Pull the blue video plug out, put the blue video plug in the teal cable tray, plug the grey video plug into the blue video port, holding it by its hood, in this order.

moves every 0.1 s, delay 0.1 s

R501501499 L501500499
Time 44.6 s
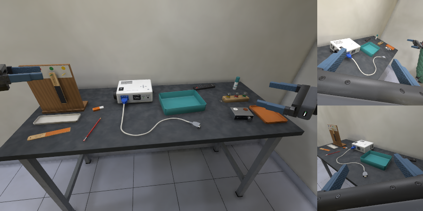C535 R593564362433514573569478569110e643664256 L404548368578516560562488422110e334632255

L505503503499498501500
L510509509498496502492
R502501499 L518517518495493503500
L525524526493490504494
L529528531491487506500e501490523
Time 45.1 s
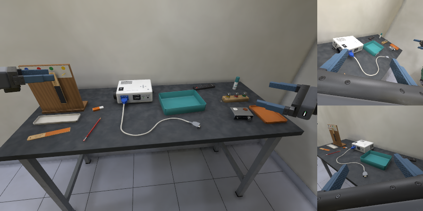C535 R593564362433514572569478569110e643663256 L409553374573521565568486428096e333630256

L531531533490486506495e507494532
L533533535490485506500e514498539
L533533535490485507494e520502544
L533532535490485507500
L532532533491486506496
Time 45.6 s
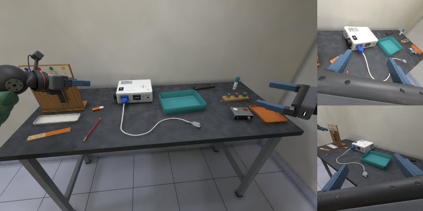C535 R593564362433514572569478569110e643663256 L425569392552541575585484450085e336627272

L532532533491486506500
L532532533490485507495
L532533534489485507500
L532534534489485507494
L528534532490485507500
